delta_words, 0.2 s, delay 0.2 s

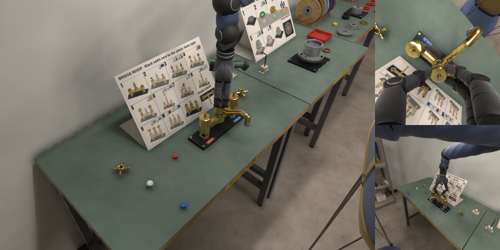R 123 693 879, 0 100 -1, -10 -1 -100, 30, tips 0 -26 176, 15 26 178, -15 27 178. Camera 844, 0 69 73, 100 0 0

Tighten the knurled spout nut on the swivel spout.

R right 1 up 1 cw 43 close 17t500521491i500482494m500480493
